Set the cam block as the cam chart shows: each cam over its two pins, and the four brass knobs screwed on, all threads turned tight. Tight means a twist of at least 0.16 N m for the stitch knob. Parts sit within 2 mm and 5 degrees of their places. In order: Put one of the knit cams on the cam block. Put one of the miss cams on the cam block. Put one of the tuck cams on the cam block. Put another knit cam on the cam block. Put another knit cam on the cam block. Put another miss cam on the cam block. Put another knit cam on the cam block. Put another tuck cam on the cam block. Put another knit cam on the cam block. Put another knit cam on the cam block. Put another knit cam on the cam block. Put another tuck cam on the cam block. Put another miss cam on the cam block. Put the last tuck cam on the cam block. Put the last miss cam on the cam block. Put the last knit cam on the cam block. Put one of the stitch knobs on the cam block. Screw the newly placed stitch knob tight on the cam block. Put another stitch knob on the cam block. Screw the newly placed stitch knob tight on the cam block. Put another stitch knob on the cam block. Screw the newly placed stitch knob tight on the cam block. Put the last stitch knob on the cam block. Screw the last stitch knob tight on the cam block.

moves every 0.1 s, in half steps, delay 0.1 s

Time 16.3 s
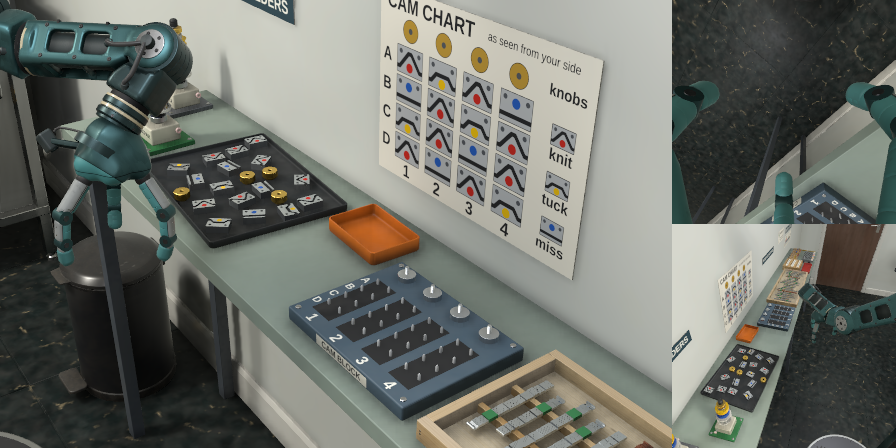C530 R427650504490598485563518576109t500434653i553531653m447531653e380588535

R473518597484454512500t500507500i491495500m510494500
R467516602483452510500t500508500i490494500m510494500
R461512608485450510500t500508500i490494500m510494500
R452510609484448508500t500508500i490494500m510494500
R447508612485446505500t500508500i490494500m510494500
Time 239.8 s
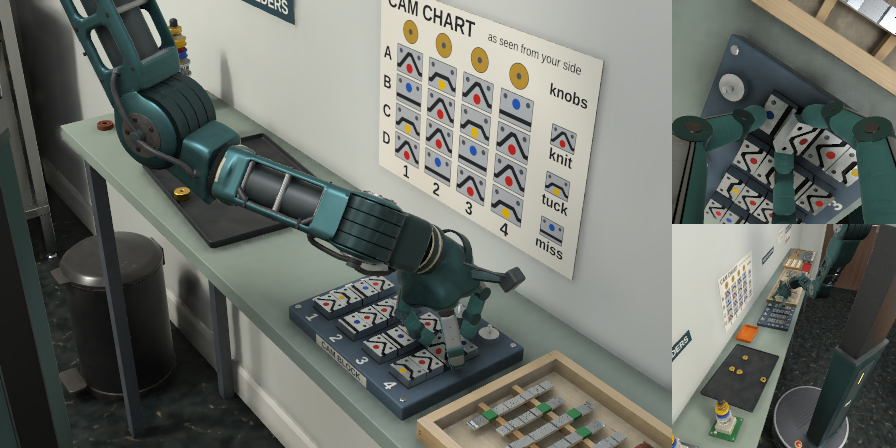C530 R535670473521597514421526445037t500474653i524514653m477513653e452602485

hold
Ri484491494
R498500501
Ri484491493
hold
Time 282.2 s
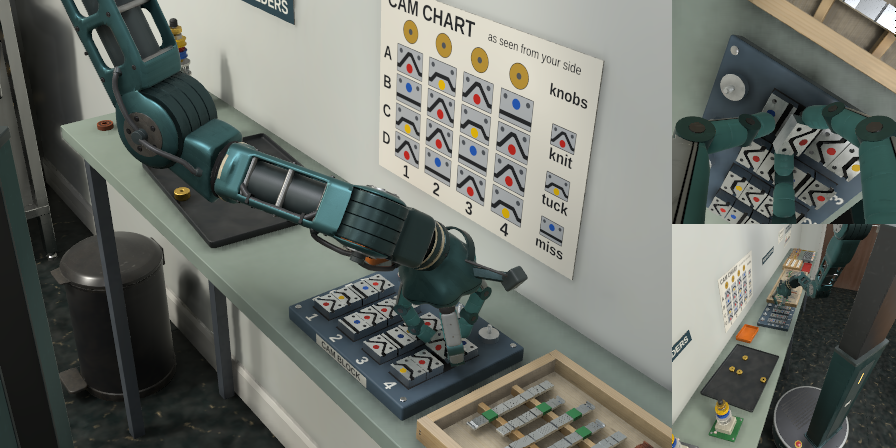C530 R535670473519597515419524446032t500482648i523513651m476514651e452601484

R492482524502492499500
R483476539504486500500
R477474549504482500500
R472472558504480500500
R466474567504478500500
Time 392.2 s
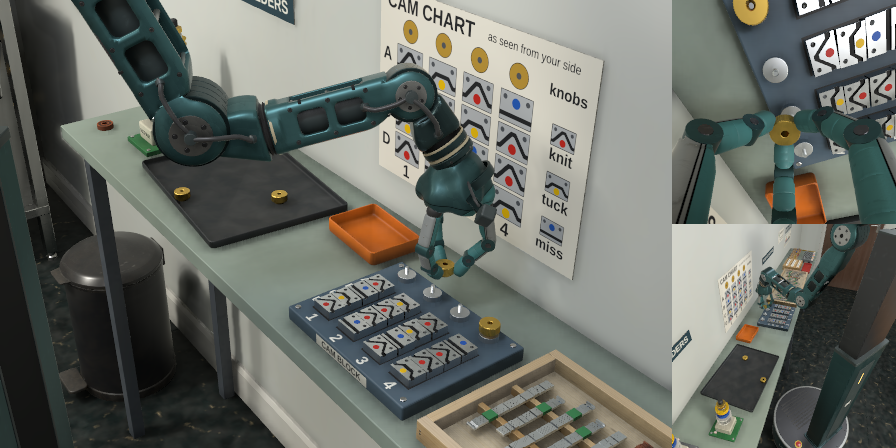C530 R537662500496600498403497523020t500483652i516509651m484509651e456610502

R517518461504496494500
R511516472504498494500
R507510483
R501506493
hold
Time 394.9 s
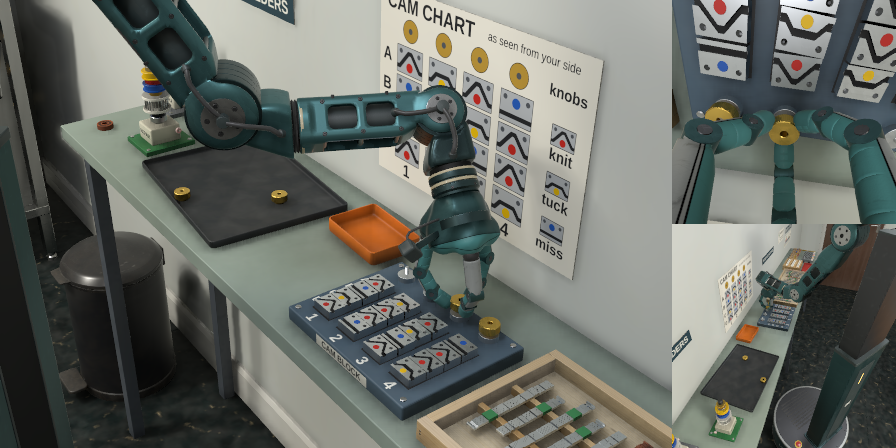C530 R540669493509600500497500600020t500482652i516509651m484509651e469603504

R501498502512612492500
R501498502513612494500
R501498502515612495500
R503498501516612497500
R503498501517610499500
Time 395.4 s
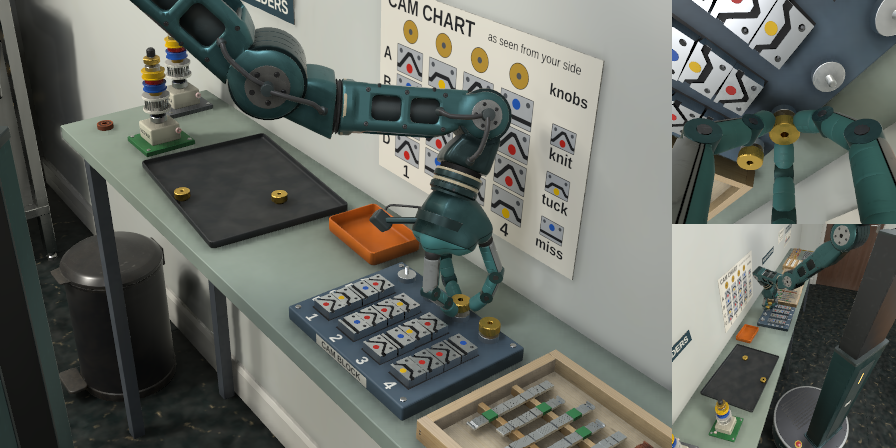C530 R539669493515599498584489554020t500483651i516509651m484509652e482592502

R503498501518612500500
R503498501520612499500
R503498501519612498500
R502498499517612499500
R504498498517612499500
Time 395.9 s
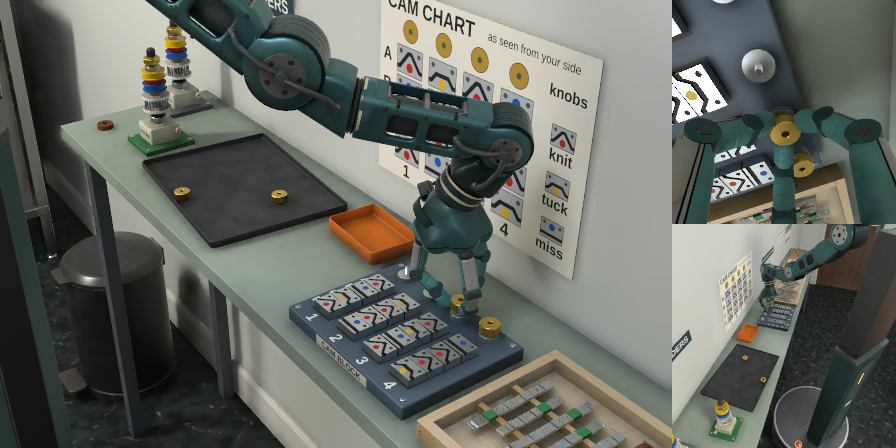C530 R539669493513599498584488446020t500483651i516509651m484509651e485589493

R504498498517612499500
R504498498517612499500
R504498498515612499500
R504498498514614502500
R504498498513614505500
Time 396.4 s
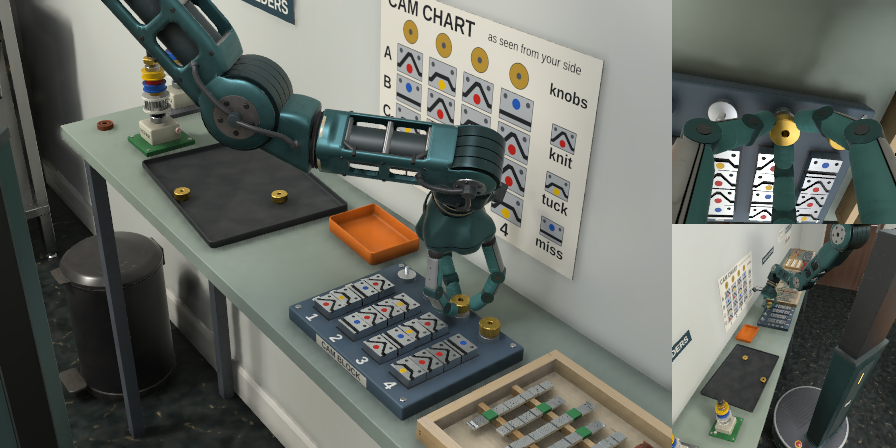C530 R540669493509600499497499400020t500482651i516509651m484509651e472600490

R502498499512612506500
R502498499508612507500
R502498499505612506500
R502498499504612505500
R500498500502610504500
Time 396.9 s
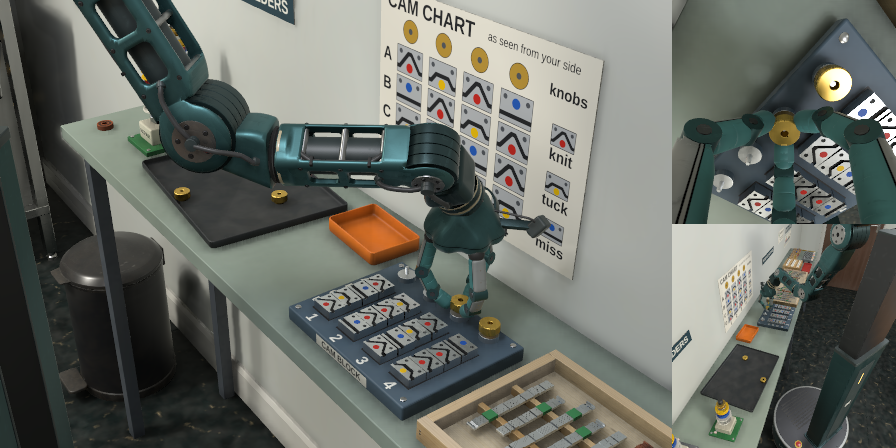C530 R540670493501600500413501452020t500482651i516509651m484509651e459608494

R500498500501604502500
R500498500502572499500
R500498500502532499500
R500498500500508500500
hold
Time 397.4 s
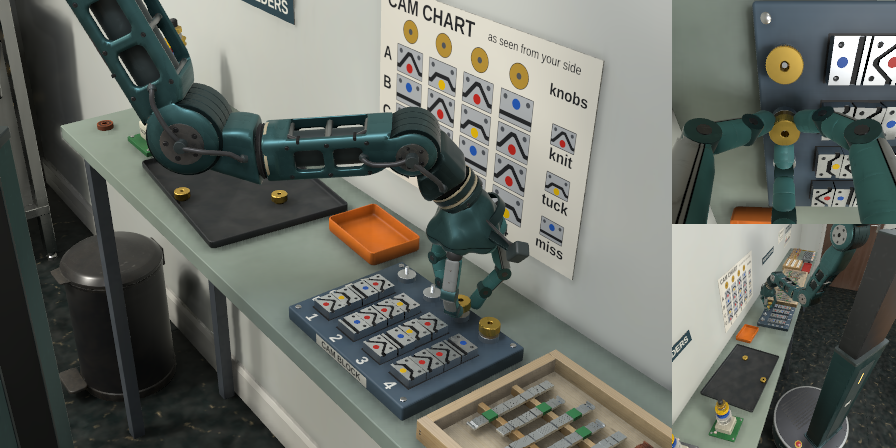C530 R540670493500600500400500492020t500482651i516509651m484509651e456610497

Rt500512495i485491492m515491492
R500496500500496500500t500505498i493496497m507496497
R500496500500492500500t500499500i500500501m500500501
R500494500500478500500i501500500m499500500
R500494500500458500500t500498499i501501499m499501499
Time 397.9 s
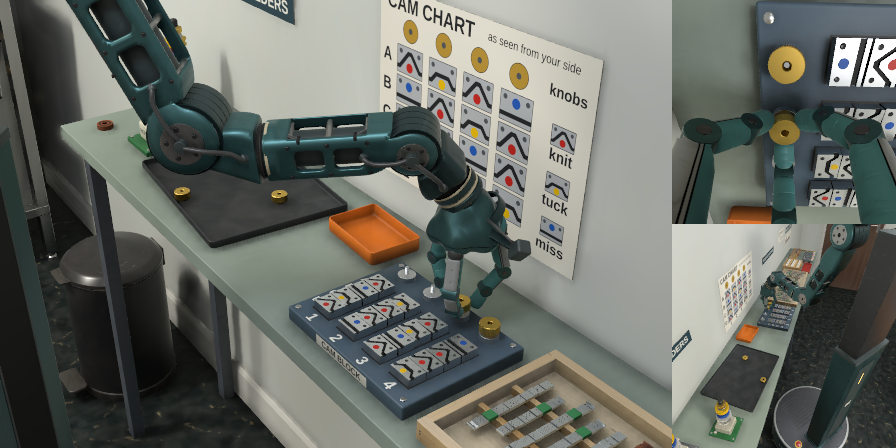C530 R540669493500600500401500484024t500481652i518510652m482510652e457609497

R498496501499430498500i501501499m499501499
R497498499498406496500t500497500i502501499m498501499
R499498498497392495500
R499498498496386491500t500498500
R500500500493384490500t500498501i502501501m498501501
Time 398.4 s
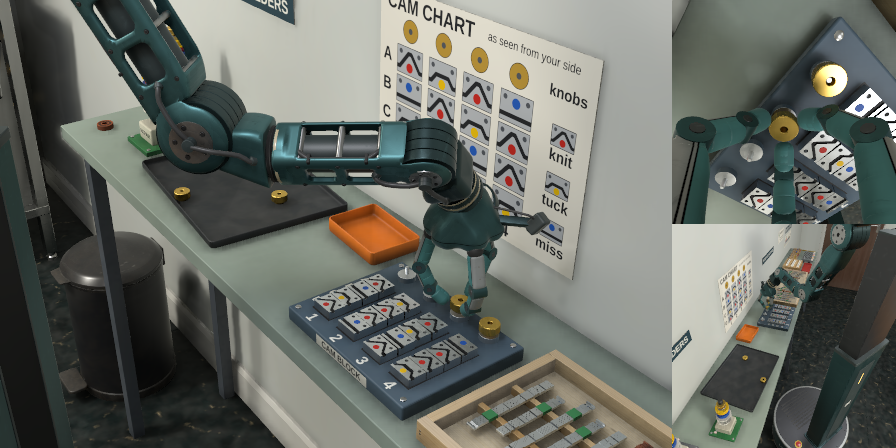C530 R540668493505600499446502416029t500478651i520511651m480511651e463606492

R500500500491384491500t500497501m498501501
R500500500489384492500i502501501m498501501
R500500500488384493500
R500500500487386495500
R500498500484386499500
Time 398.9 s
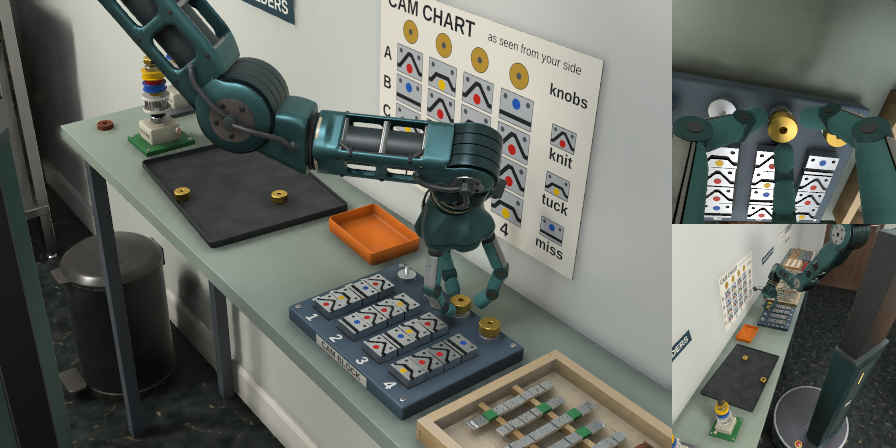C530 R540668493514599499547492412034t500475652i522512652m478512652e476597490

R501498502483386501500
R502498504483384501500
R501500502485384501500
R498500501485386501500
R500500500483386501500
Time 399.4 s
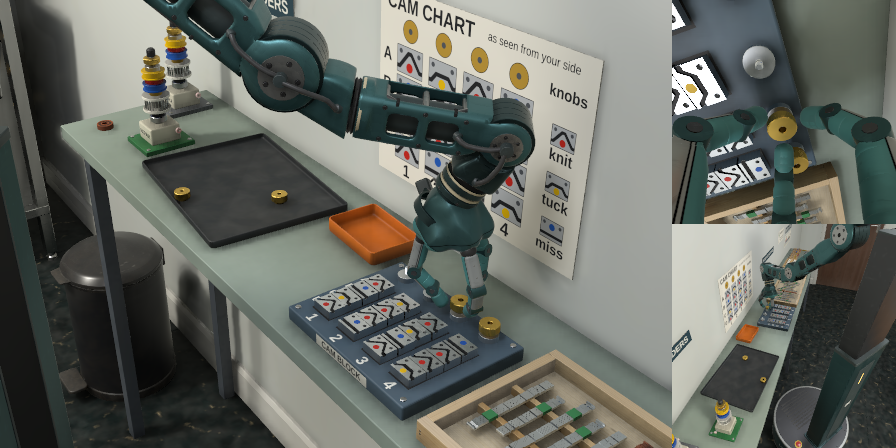C530 R540668493515599500598486510034t500475652i522513652m478513652e486589496

R500500500483386501500
R501500502483384501500
R499500503483386501500
R498500501484386503500
R500500500486386507500
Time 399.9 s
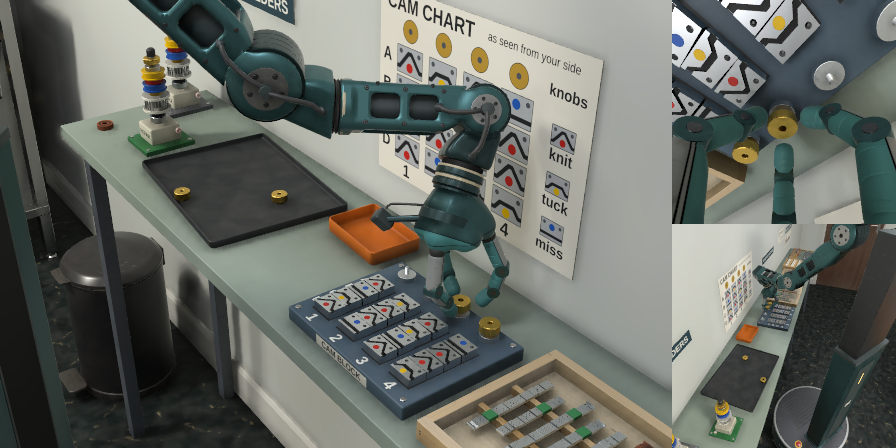C530 R540668493512599500538495592034t500475652i522513652m478513652e476598504

R500500500486384509500
R500500500489384510500
R499502498491386509500
R499502498494386510500
R500504500495388509500
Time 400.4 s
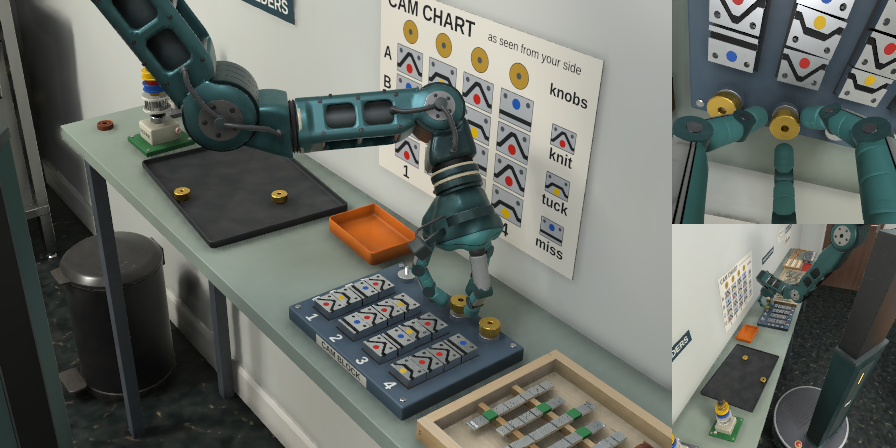C530 R540668493502600500438501578034t500475652i522513652m478513652e463607503

R500506500498390505500
R499506498499412503500
R501502497500456500500
R502500499500488500500
hold
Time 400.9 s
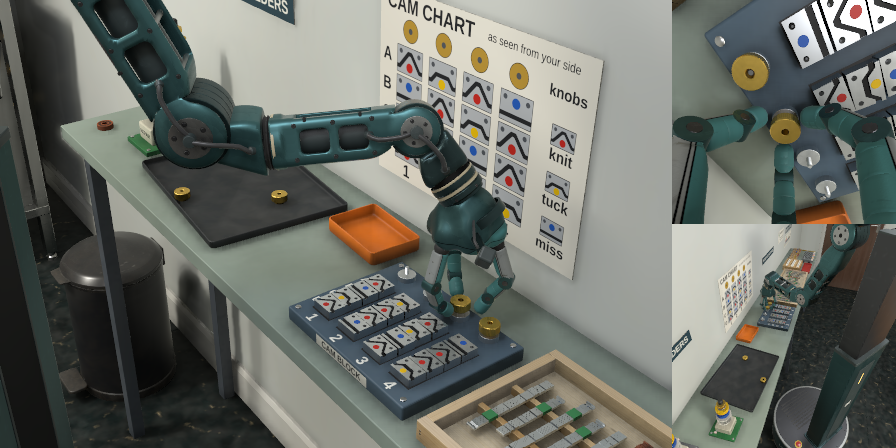C530 R540669493501600500408501539034t500475652i522513652m478513652e458609500

hold
R496500497500504500500t500505500i496498500m504498500
R494500496500510500500t500510500i492495500m509495500
R496500497500520500500t500502499i497498499m503498499
R500500500500532500500t500507497i491495496m509495496
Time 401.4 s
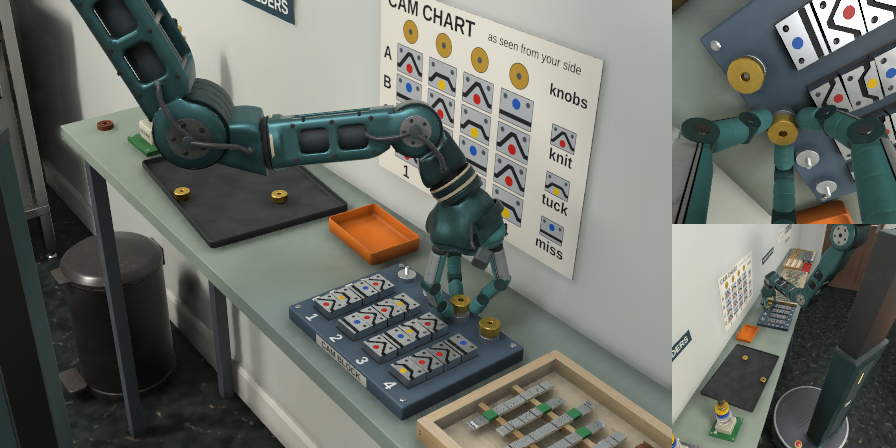C530 R540669493501600500412501548024t500479652i517510652m482510653e457609500

R500500500501554497500t500512494i487492492m515491491
R500500500502578495500t500515494i484491491m518489490
R498500501503600492500t500511495i488493494m515491492
R498498501505614491500t500509496i490494495m513493494
R500498500506618490500t500511495i489493494m515491492
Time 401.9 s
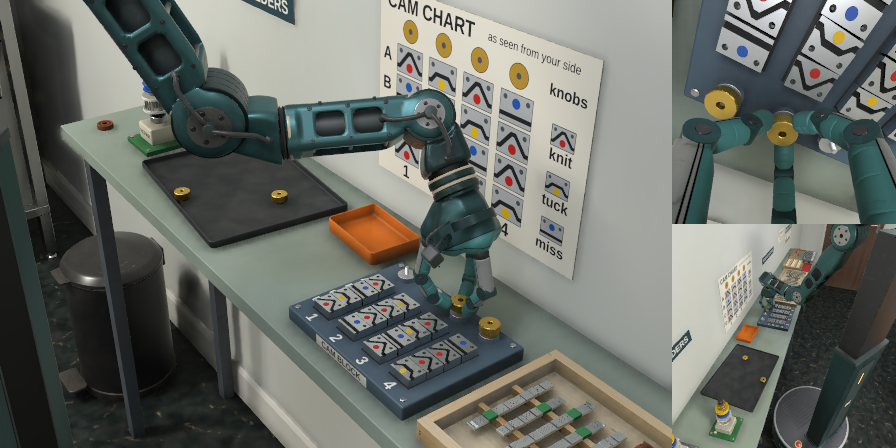C530 R539669493507600500477501597020t500481652i515508650m483510652e464606504

R500500500508620489500t500512494i487492493m517490491
R500500500511620490500t500513494i486492492m518490490
R501498497514620493500
R501498497515620495500
R501500497516620497500
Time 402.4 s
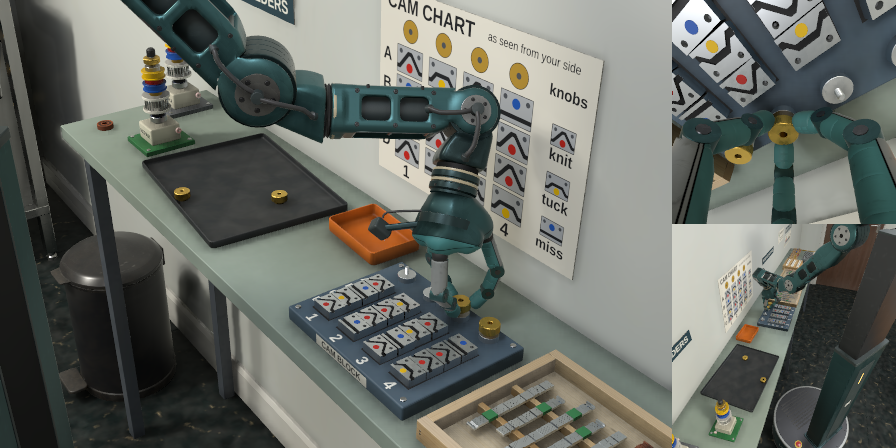C530 R539669493514599499569491572020t500482651i515509650m483510652e479595503

R501500497517620499500
R500498496519620498500
R500500496519620498500
R500500496519620498500t500511495i484491491
R500500496519620498500
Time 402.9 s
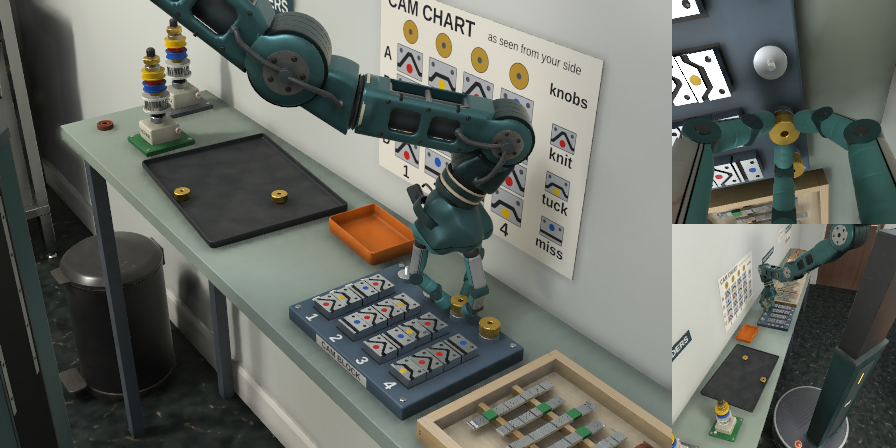C530 R540669493513599498591487460020t500482651i516509651m484509652e486588494

R498500496519620498500
R498500496519620498500
R498500496518622500500
R498500496517622503500
R499500498513622505500t500512494i483490490m516491491
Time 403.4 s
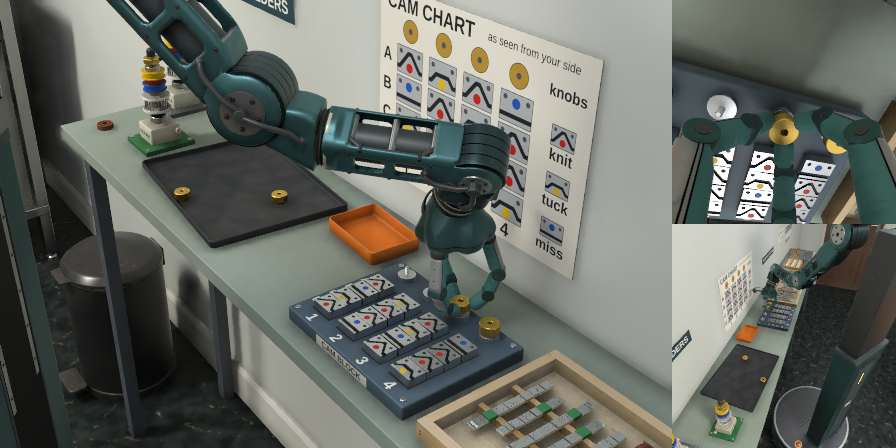C530 R540669493510600499516497401020t500481652i516509651m485509651e473599489

R499500498512622506500
R499500498510622506500
R499500498507622505500
R499500498504620505500
R497500499504614503500
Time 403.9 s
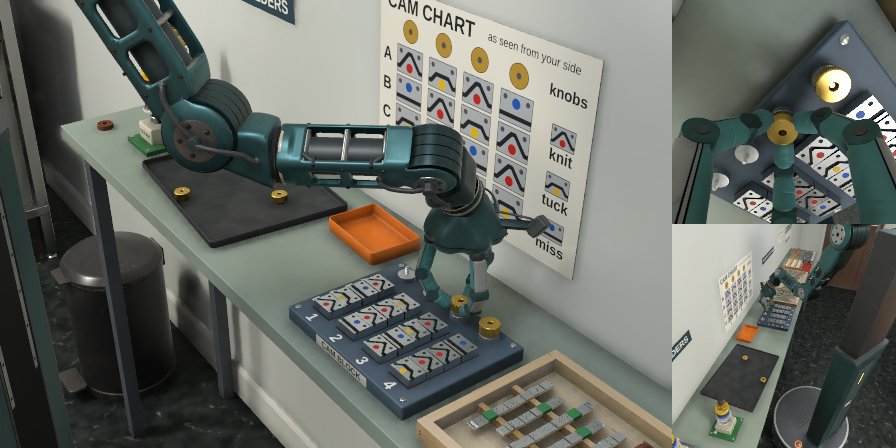C530 R540670493500600500414500450020t500481652i515508651m484509651e460608494

R498500501500606500500
R500500500499576498500i485490491
R500498500501536497500
Rt500513494i485490491m516491491
Rt500512495i487491492m514492493
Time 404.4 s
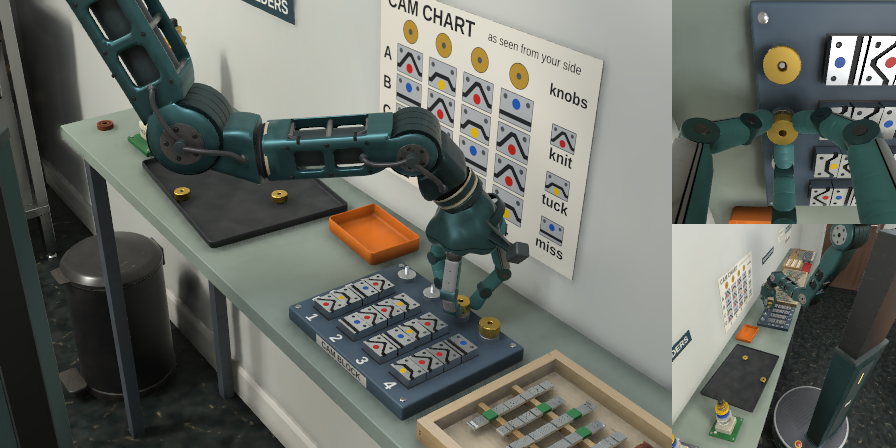C530 R540670493500600501400500492020t500481651i515508651m484509651e456610497

Ri486490492m515491492
R500498500499496498500t500506497i493495496m508496496
R500496500500494500500t500499500i499500500m501500500
R500494500500480500500i501500500m499500500
R500492500499460498500t500499500i501501500m499501500
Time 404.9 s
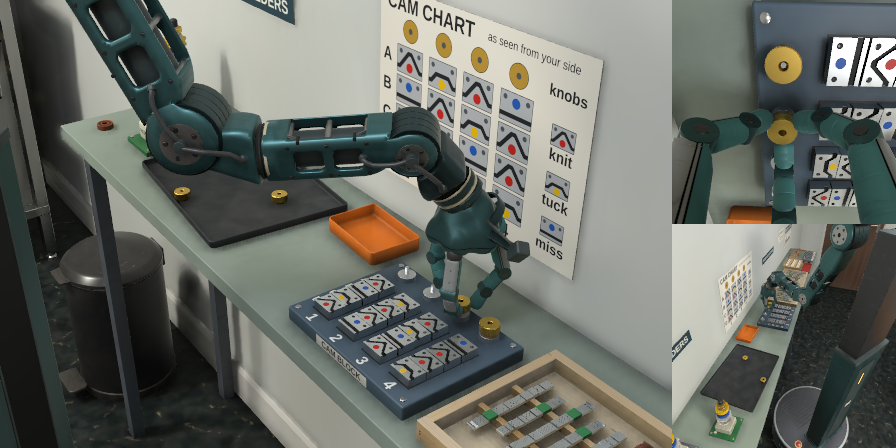C530 R540669493500600500401500485023t500479652i516509652m483510652e457609497

R500494500498434496500t500498499i501501499m499501499
R497496499498408496500t500497499i502501499m498501499
R497498499497392495500
R502498499496386491500
R502500499494386492500i502501500m498501500
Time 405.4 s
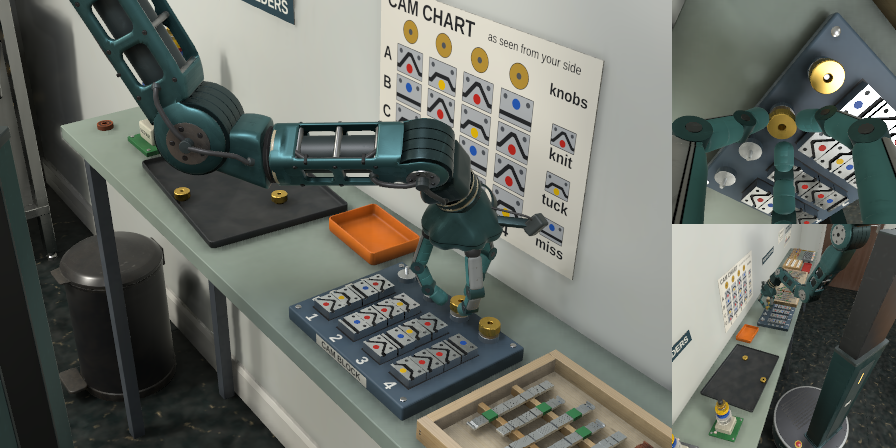C530 R539668493506600499453502412029t500476651i518511651m480511651e462607492

R500500500491386491500t500499501i503502501m498501501
R500500500489384492500m498501501
R500500500488384493500t500499501i503501502
R500498500487386495500
R500498500486386498500
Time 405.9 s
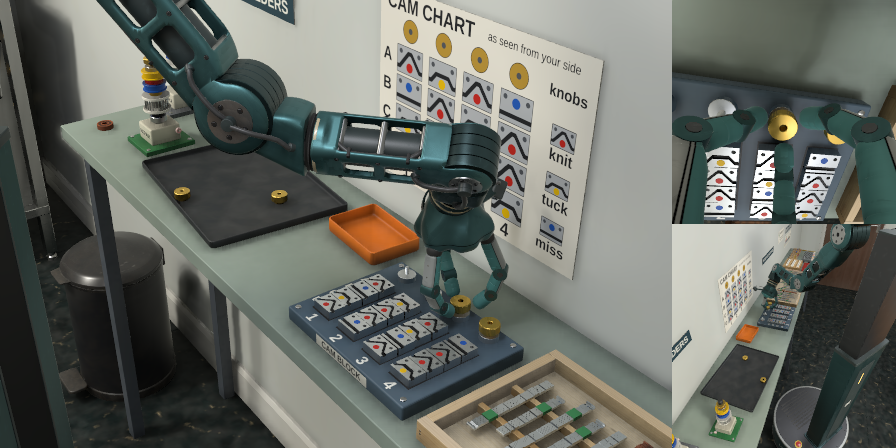C530 R539668493514599499545492411034t500475652i522513652m479512652e476597490

R501500502485386501500
R501500502485386501500
R501498502483386501500
R501498502483386501500
R501498502483386501500
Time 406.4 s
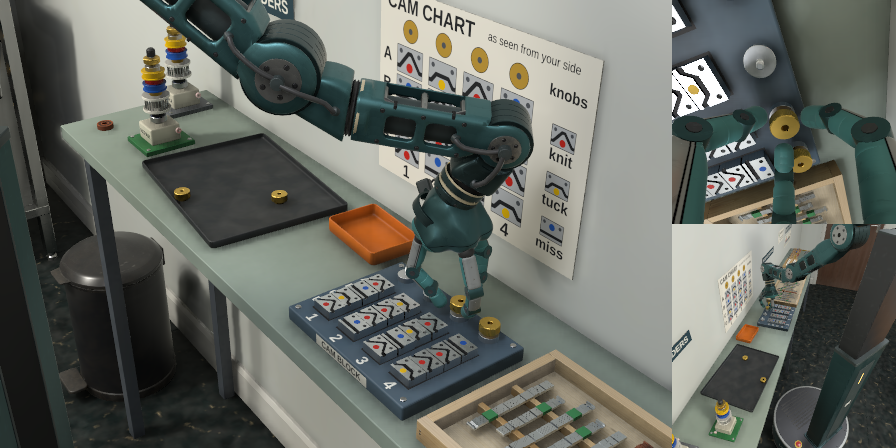C530 R540668493514599499599486508034t500475652i522513653m479512652e486589496

R498500501483386501500
R498500501483386501500
R500500500484386503500
R500500500484384503500
R500500500485386505500
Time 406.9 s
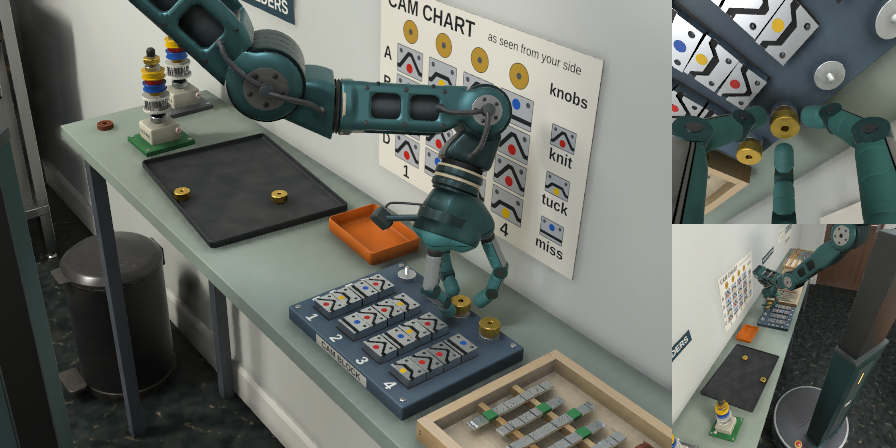C530 R540668493513599500550494586034t500475652i522513653m479512652e476598504

R498502501486386509500
R500502500489384510500
R500506500492384511500
R499508498494386510500
R499506498496412506500
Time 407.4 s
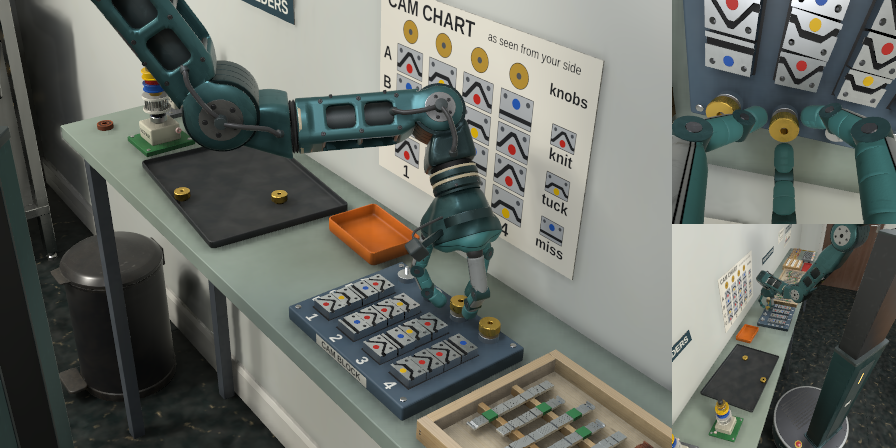C530 R539669493503600500442502581034t500475652i522513653m479512652e463606503

R501502497498456501500
hold
R501500502
R499500503500500500500
hold
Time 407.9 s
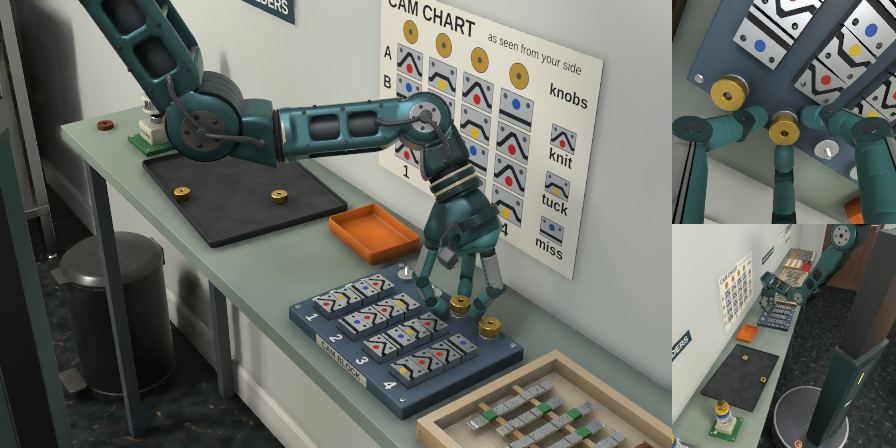C530 R540669493503600500433502574034t500475652i522513653m479512652e460608502

hold
R499500498500504500500t500505500i495497500m504498500
R499500498500510500500t500511500i490494500m509495500
R500498500500520500500t500502499i496498498m503498499
R500500500501532497500t500505497i491495495m509495496
